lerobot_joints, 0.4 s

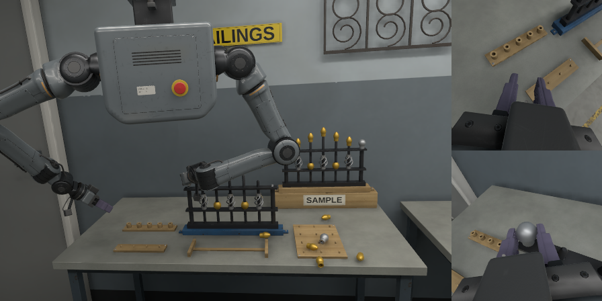R joints 2 32 -90 112 71 -24 7, 314 -53 1010, 89 22 -41, 27 -96 6, 33. L joints -17 74 -44 108 -7 8 31, 277 289 938, 37 -61 -70, -86 -52 0, 29. Torso joints 637. Base. Camera -1088 -66 1468, 97 -11 -24, -12 -99 -6
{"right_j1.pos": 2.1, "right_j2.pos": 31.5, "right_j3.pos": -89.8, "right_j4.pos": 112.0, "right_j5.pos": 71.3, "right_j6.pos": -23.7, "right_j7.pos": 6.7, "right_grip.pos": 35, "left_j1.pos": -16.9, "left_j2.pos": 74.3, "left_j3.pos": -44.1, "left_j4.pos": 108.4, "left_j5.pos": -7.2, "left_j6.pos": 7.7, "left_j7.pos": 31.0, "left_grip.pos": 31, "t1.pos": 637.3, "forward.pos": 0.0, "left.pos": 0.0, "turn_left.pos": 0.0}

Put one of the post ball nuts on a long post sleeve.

{"right_j1.pos": 2.0, "right_j2.pos": 31.3, "right_j3.pos": -89.6, "right_j4.pos": 110.5, "right_j5.pos": 70.7, "right_j6.pos": -23.2, "right_j7.pos": 8.0, "right_grip.pos": 0, "left_j1.pos": -16.8, "left_j2.pos": 74.2, "left_j3.pos": -44.0, "left_j4.pos": 108.4, "left_j5.pos": -7.2, "left_j6.pos": 7.7, "left_j7.pos": 31.0, "left_grip.pos": 31, "t1.pos": 637.4, "forward.pos": -0.1, "left.pos": 0.0, "turn_left.pos": 0.0}
